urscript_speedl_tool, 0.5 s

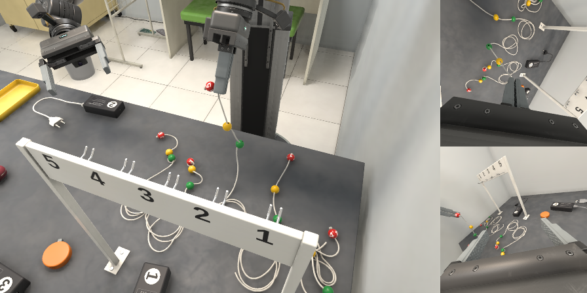R -314 363 535, 39 25 -89, -92 17 -36, 110. L -11 336 451, -21 83 -51, -23 -55 -80, 2. Camera 582, -3 74 67, 100 4 0

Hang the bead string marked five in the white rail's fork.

speedl(in_tool([0.000, 0.000, 0.000, 0.00, 0.00, 0.00]), a=5) # right
rq_move(0) # right
speedl(in_tool([-0.093, 0.157, -0.023, -0.04, -0.16, -1.22]), a=5) # left
rq_move(255) # left
